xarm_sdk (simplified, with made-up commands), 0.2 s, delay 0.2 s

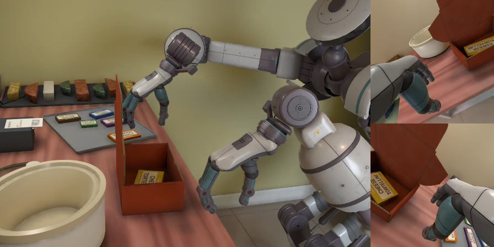R 796 -39 122, 1 0 -100, 100 3 1, 76, tips 21 9 153, 30 106 155, 6 106 155. L 712 438 120, 0 0 -100, -100 0 0, 58, tips 21 -19 153, 30 -97 154, 6 -97 155. Base. Camera 1052 1159 613, -28 -88 -37, -96 28 5
right.set_servo_cartesian([795.9, -38.6, 121.9, 179.5, 0.1, 91.9])
right.set_gripper_position(546)
right.move_thumb(21.2, 9.3, 153.1)
right.move_index(30.0, 105.9, 154.9)
right.move_middle(5.7, 106.4, 154.5)
left.set_servo_cartesian([712.4, 437.8, 119.8, -180.0, -0.1, -90.0])
left.set_gripper_position(413)
left.move_thumb(21.3, -19.1, 153.2)
left.move_index(29.7, -97.1, 154.3)
left.move_middle(6.0, -97.3, 154.9)
base.move(0.0, 0.0, 0.0)

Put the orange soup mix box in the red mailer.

right.set_servo_cartesian([822.2, -136.2, 98.6, 179.4, -0.2, 101.9])
right.set_gripper_position(547)
right.move_thumb(21.2, 9.7, 153.5)
right.move_index(30.0, 106.3, 154.9)
right.move_middle(5.8, 106.6, 154.6)
left.set_servo_cartesian([712.5, 438.2, 119.6, -180.0, 0.0, -90.0])
left.move_thumb(21.1, -19.2, 153.1)
left.move_index(29.6, -97.2, 154.3)
left.move_middle(6.0, -96.5, 154.3)
